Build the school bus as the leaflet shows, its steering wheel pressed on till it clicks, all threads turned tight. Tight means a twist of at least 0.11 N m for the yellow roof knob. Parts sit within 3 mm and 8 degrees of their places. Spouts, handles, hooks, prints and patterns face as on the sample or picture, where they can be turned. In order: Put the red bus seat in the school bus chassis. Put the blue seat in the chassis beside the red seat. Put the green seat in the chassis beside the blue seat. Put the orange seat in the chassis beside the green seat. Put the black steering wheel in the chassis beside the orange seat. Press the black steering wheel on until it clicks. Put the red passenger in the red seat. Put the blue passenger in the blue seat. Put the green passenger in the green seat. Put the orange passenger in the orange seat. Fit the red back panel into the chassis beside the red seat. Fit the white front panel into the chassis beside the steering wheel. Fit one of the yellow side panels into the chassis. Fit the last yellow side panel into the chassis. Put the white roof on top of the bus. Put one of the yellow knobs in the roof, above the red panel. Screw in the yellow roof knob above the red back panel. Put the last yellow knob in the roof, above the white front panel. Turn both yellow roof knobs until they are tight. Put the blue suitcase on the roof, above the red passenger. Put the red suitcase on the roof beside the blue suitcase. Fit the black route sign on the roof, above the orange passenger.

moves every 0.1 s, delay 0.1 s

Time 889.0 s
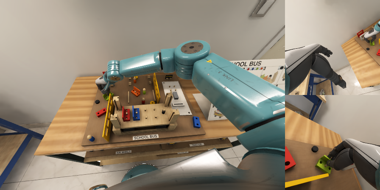C549 R447604346494600503416493554001t515535623i524551625m506553625e539538320 L390520285500600500527500404096t515512623i521394624m504394625e370516210 E484550

R500481500t501511497i498493498
R502471499501499500500t501512496m499494497e505480501
R505464496500498500500t502513496i498492497e510474501
R510457493500497500500t502515495i498491496m499493496
R515454489500495500500
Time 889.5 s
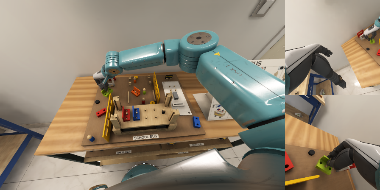C549 R447593346493600504415492553000t515536624i524550626m506552625e542530320 L390520285500600500527500404096t515512623i521394624m504394625e370516210 E484550

R521454484500493500500
R527458480500491500500
R533465477499489499500i497493497m500493497
R536471474499488499500e541485497
R539478471499487500500e544488495
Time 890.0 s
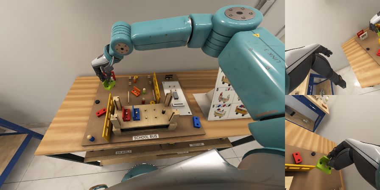C549 R460571337493600503409492540000t515535624i525549625m506552624e558519321 L390520285500600500527500404096t515512623i521394624m504394625e370516210 E484550

R542485469499486500500
R543492468499485500500
R543499469499485499500
R543507469499485499500
R542514470499486499500
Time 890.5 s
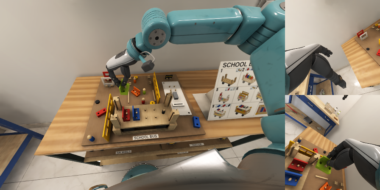C549 R481563320492600501402492516000t515536624i525549625m507552625e581517317 L390521285500600500527500404096t515512623i521394624m504394625e370516210 E484550

R538522472499487500500e535516487
R532529476500489500500e530515487
R523532483499492499500e519518492
R514530489499495499500e511517496
R507526495499497500500e506513498
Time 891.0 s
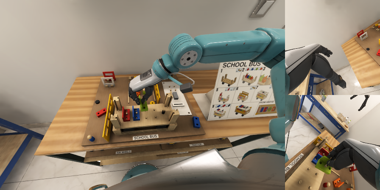C549 R499575307492600499400492495000t515536624i525549625m507552625e599526310 L390520285500600500527500404096t515512623i521394624m504394625e370516210 E484550

R503519498
R501512498t503515495
hold
hold
hold
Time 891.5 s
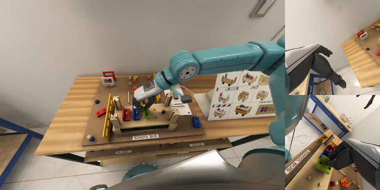C549 R501584305492600498401492493000t515536624i525549625m507552625e600530310 L390520285500600500527500404096t515512623i521394624m504394625e370516210 E484550

hold
R500500501501503499500
R500500501501505499500
R500500500500506499500
R500500500500507499500
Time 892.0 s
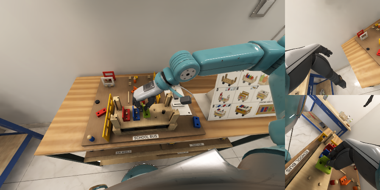C549 R501584305493600499400493497000t515536624i525549625m507552625e600529310 L390521285500600500527500404096t515512623i521394624m504394625e370516210 E484550

hold
hold
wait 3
R499501500
R499503500500500499500
R500504500t504516495m499492496
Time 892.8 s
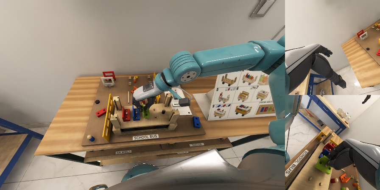C549 R501584305494600500400494502000t515536624i525549625m507552625e600529310 L390520285500600500527500404096t515512623i521394624m504394625e370516210 E484550

R500505500
R500506500
R500507500
R500507500
R501508500
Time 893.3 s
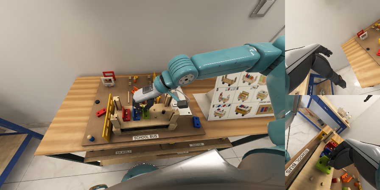C549 R501587305495600500400495502000t516536624i525550625m507551625e599530311 L390520285500600500527500404096t515512623i521394624m504394625e370516210 E484550

R501507500
R501505500
R501504500
hold
R501502500
R501500500
hold
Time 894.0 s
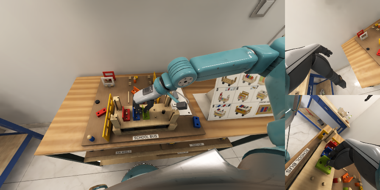C549 R501588305494600500400494502000t516536624i525550625m507551625e599532311 L390521285500600500527500404096t515512623i521394624m504394625e370516210 E484550

R500500500
hold
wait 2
Rt502508498i498496499m499496498
R500499500t500501500i500500501m500499500
Rt500499500i500501500m500501500
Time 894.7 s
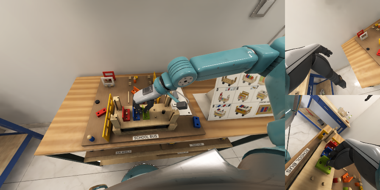C549 R501588305495600500400495502001t516535624i525550626m506552625e599531311 L390520285500600500527500404096t515512623i521394624m504394625e370516210 E484550

Rt500499500i500502500m500502500
Rt500498500i501505501m500502500
Ri501505500m500503500
Rt500492500i502515500m500511500
R500498500t500484499i501524497m500516500
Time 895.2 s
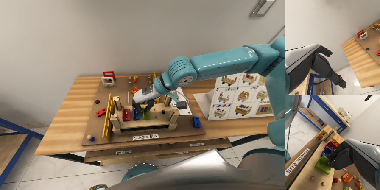C549 R501588305495600500400495502005t516533624i525551626m506555625e599531311 L390520285500600500527500404096t515512623i521394624m504394625e370516210 E484550

R500491500t500476499i500522499m500519500
R500485503500502500500t500479499i499520499m500518500
R497482515500507500500t500483500i499517501m500518500
R493484528500513499500t499486500i499517500m500518500e493488503
R491489537500517499500t499490501i499513500m500514500e489489505
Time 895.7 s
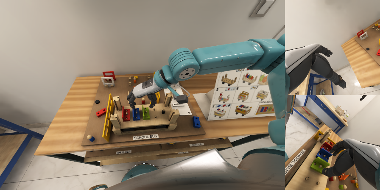C549 R500582310495600500401495509063t516505624i525584625m506583625e599529310 L390520285500600500527500404096t515512623i521394624m504394625e370516210 E484550

R490495541500519499500t500495500
R490500542500519499500t500500501
R490505542500519499500t500502500i500501500
R490510542500520499500
R490515541500520499500
